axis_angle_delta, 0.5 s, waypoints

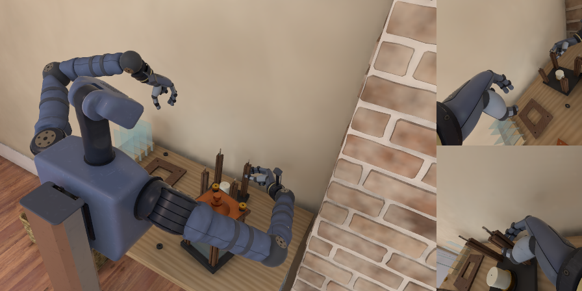R 623 -210 993, -3 95 -30, 100 1 -7, 18, tips 15 29 124, 25 61 125, 8 62 125, -10 42 57, -21 38 54. L 481 115 1283, 5 -3 -100, -94 35 -6, 38, tips 15 -21 124, 24 -73 126, 6 -73 126, -10 -40 66, -22 -39 59. Base. Camera -450 -606 1994, 71 36 -61, 51 -86 7

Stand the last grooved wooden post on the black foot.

right position: 0.1 0.1 -0.4; gripper: 0.3; thumb: 0.2 1.6 -0.4; index: -0.2 -0.8 -0.2; middle: -0.1 -0.8 -0.3; ring: 0.0 0.0 0.0; little: 0.1 0.0 0.0
left position: 0.0 0.0 0.0; gripper: 2.8; thumb: 0.0 -0.8 0.0; index: -0.1 0.9 0.0; middle: 0.0 0.9 0.0; ring: 0.0 0.0 0.0; little: 0.1 0.0 0.0
base: 0.0 0.0 0.0
